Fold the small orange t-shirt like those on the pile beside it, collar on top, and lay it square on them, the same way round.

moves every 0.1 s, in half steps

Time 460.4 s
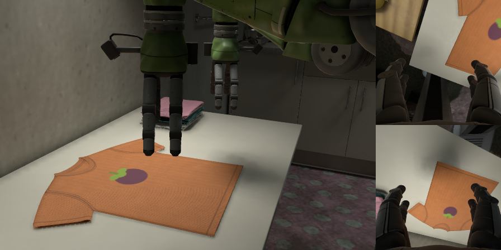C520 R524561476500600500503500400126t518426647i518574647m482574647r482426647e575523424 L492552386500600500497500600126t518574647i518426647m482426647r482574647e555504343

R502498499 L502498499t500499500i500501500m500501500r500499500
R496498498t500506500i500494500m500494500r500506500 L505500497500496500500t500494500i500506500m500506500r500494500
R489500495500504500500t500512500i500489500m500489500r500511500 L512504492500490500500t500488500i500512500m500512500r500488500
R484500494500506500500i500489500m500489500r500511500 L515508487500484500500t500488500i500512500m500512500r500488500
R481498493500506500500t500509499i500489499m500489499r500511499 L515506487500480500500t500491500i500511500m500511500r500489500
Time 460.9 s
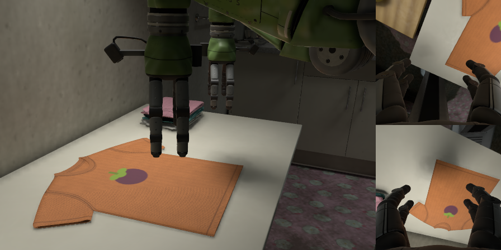C520 R521561475500600500500500400109t518438647i518563647m482563647r482437647e574523425 L494553385500600500489500599108t518562647i518438647m482438647r482562647e556505342

R478498493500506500500t500506500i500489500m500489500r500511500 L517508486500478500500t500494500i500511500m500511500r500489500
R476498492501508502500t500505500i500489500m500489500r500511500e492498510 L520508487500478500500t500495500i500511500m500511500r500489500
R474500494501508502500t500506500i500488500m500488500r500512500e492496510 L522510485500476500500t500495500i500511500m500511500r500489500
R473498492500508500500t500507500i500489500m500489500r500511500e490492510 L523510484500476500500t500494500i500511500m500511500r500489500
R470498491500508500500t500508500i500489500m500489500r500511500 L524512482500474500500t500493500i500511500m500511500r500489500
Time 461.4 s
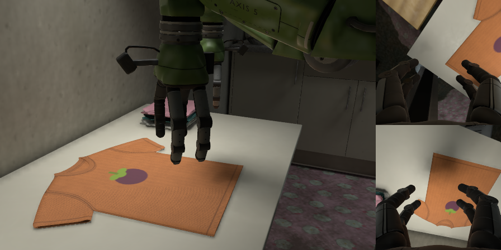C520 R514561474501600500493500400082t518447647i518546647m482546647r482454647e572523428 L499555381500600500469500595083t518553647i518454647m482454647r482546647e561508339

R470498491500508500500t500508500i500488500m500488500r500512500 L524512482500472500500t500492500i500511500m500511500r500489500
R468500492499510503500t500508500i500488500m500488500r500512500 L524512482500470500500t500491500i500512500m500512500r500488500
R467500491499510503500t500509500i500490500m500490500r500510500 L526512482500470500500t500491500i500510500m500510500r500490500
R464498490500510500500t500509500i500495500m500495500r500505500 L528512481500468500500t500491500i500505500m500505500r500495500
R464498490500510500500t500510500i500497500m500497500r500503500 L529514478500466500500t500490500i500504500m500504500r500496500
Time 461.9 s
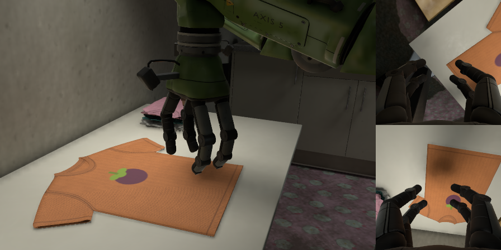C520 R505561472501600500485500401056t518461647i518533647m482533647r482467647e567523432 L506559377500600500444500583057t518540647i518467647m482467647r482533647e567511334

R462498490501510502500t500501500i500497500m500497500r500503500 L529514478499466498500t500499499
R462498490501510502500t500509498i500484496m500484496r500516496 L529514478499466498500t500492498i500516496m500516496r500484496
R461498488498512501500t500503500i500499500m500499500r500501500 L529514478500464500500t500497500i500501500m500501500r500499500
R460498491498512501500t500505500 L532516476500464500500t500495500i500498500m500498500r500502500
R459498489500512500500 L533516478500464500500t500498501
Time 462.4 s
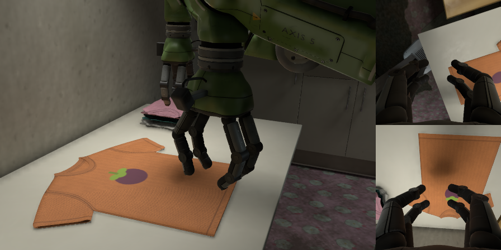C520 R494562469500600500475500403045t518468646i518529647m482529647r482471647e559524436 L513563371500600500421500561045t518532646i518471646m482471646r482529646e575514329

R459500489500512500500 L533516478500462500500
R459498489501512502500t500501500 L530516477500462500500
R459498489499512503500 L532516476499462498500
R456498489499512503500 L532516476499462498500
R456498489500512500500 L532516476500462500500
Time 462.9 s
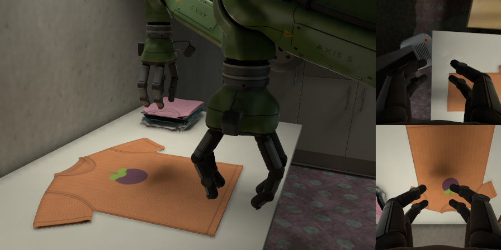C520 R482562466500600500464500407045t518469646i518531647m482531647r482469647e551524438 L521567365500600500405500531046t518531647i518469646m482469646r482531646e583516324

R457498490500512500500 L532516476500462500500
R459498489500512500500 L533516478500462500500
R459498489501512502500 L533516478500462500500
R459498489501512502500 L533516478500462500500e531514481
R461498488499512503500 L532516476500462500500
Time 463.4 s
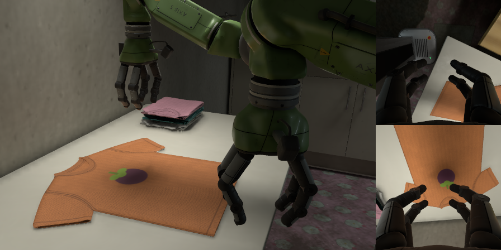C520 R471562464500600500454501411045t518469646i518531647m482531647r482469647e541524440 L528571359500600500400500497046t518531647i518469646m482469646r482531646e592518318

R462498490498512501500 L530514477500464500500
R462496490500510500500 L530512480500466500500
R463498491500510500500e477466501 L530516480499466498500e529510485
R463498491501510502500e478466500 L530514480499466498500e527510486
R464498490499510503500 L527512479500468500500
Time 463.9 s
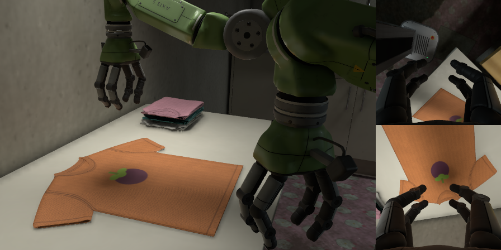C520 R461562462501600500446501416045t518469646i518531647m482531647r482469647e533519441 L535575354500600500406500466046t518531647i518469646m482469646r482531646e600520314

R467500491499510503500 L528514481500470500500
R467498491499510503500e486496500 L525512483500470500500e527502486
R470498491501510502500e488494501 L525512483500470500500e527502489
R471498493500508500500 L525512483500472500500
R471496493500508500500 L523510484500474500500
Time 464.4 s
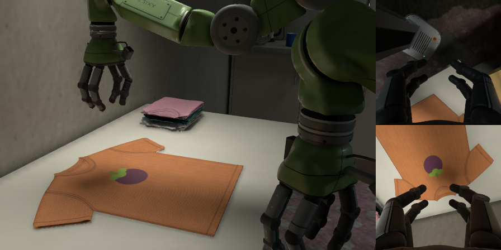C520 R452562460500600500439500421045t518469646i518531647m482531647r482469647e526517441 L542578350500600500418500443046t518531647i518469646m482469646r482531646e607520310

R474498494500508500500 L522510485500476500500
R477498494500506500500 L520510487500478500500
R478498496501506502500 L518508488500480500500
R479498495501506502500 L518508488500482500500
R481500493498506501500 L517506489500482500500
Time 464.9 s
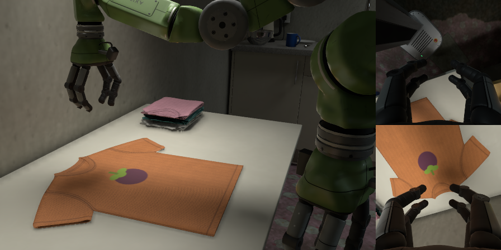C520 R446562458500600500434500425045t518469646i518531647m482531647r482469647e520514442 L546581346500600500430500429046t518531647i518469646m482469646r482531646e612517308

R488498496498504501500 L512504492500486500500
L505502497
hold
hold
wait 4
L504498499
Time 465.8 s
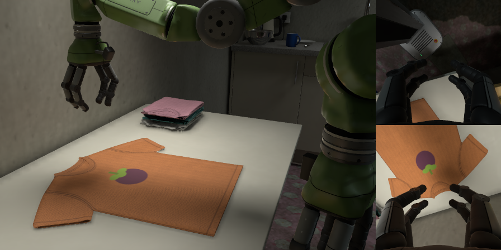C520 R444562458500600500433500425045t518469646i518531647m482531647r482469647e519514442 L547581346500600500433500425046t518531647i518469646m482469646r482531646e614516308

hold
hold
L501500502
L492492513
L481482525
